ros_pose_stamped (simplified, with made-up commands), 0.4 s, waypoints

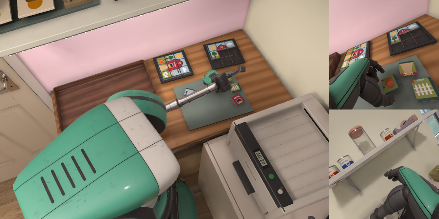R 518 -148 378, 60 78 -15, 79 -56 26, 96, tips 15 -12 123, 21 106 124, 4 106 125, -13 107 122, -28 104 102. L 356 541 42, 20 10 -97, 42 -91 0, 42, tips 15 -8 124, 15 -85 126, 6 -43 74, -10 -40 66, -21 -39 60. Base. Camera 152 -181 1096, -4 50 -87, 100 -4 -7
right_pose: {position: {x: 0.5175, y: -0.1483, z: 0.3785}, orientation: {x: -0.629, y: -0.421, z: -0.619, w: 0.210}}
right_gripper: {position: 0.0960}
right_thumb: {thumb_x: 0.0150, thumb_y: -0.0120, thumb_z: 0.1231}
right_index: {index_x: 0.0211, index_y: 0.1056, index_z: 0.1242}
right_middle: {middle_x: 0.0040, middle_y: 0.1063, middle_z: 0.1253}
right_ring: {ring_x: -0.0125, ring_y: 0.1067, ring_z: 0.1216}
right_little: {little_x: -0.0281, little_y: 0.1044, little_z: 0.1022}
left_pose: {position: {x: 0.3560, y: 0.5408, z: 0.0417}, orientation: {x: -0.971, y: -0.212, z: -0.110, w: 0.026}}
left_gripper: {position: 0.0419}
left_thumb: {thumb_x: 0.0147, thumb_y: -0.0075, thumb_z: 0.1242}
left_index: {index_x: 0.0146, index_y: -0.0854, index_z: 0.1255}
left_middle: {middle_x: 0.0064, middle_y: -0.0434, middle_z: 0.0741}
left_ring: {ring_x: -0.0098, ring_y: -0.0404, ring_z: 0.0657}
left_little: {little_x: -0.0214, little_y: -0.0393, little_z: 0.0599}
base: {forward: 0.0000, left: 0.0000, turn_left: 0.000}

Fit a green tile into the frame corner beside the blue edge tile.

right_thumb: {thumb_x: 0.0149, thumb_y: -0.0120, thumb_z: 0.1231}
left_pose: {position: {x: 0.3601, y: 0.5422, z: 0.0316}, orientation: {x: -0.971, y: -0.211, z: -0.110, w: 0.027}}
left_thumb: {thumb_x: 0.0147, thumb_y: -0.0072, thumb_z: 0.1242}
left_middle: {middle_x: 0.0065, middle_y: -0.0434, middle_z: 0.0742}
left_ring: {ring_x: -0.0099, ring_y: -0.0406, ring_z: 0.0652}
left_little: {little_x: -0.0212, little_y: -0.0394, little_z: 0.0599}
base: {forward: 0.0000, left: -0.0001, turn_left: 0.000}
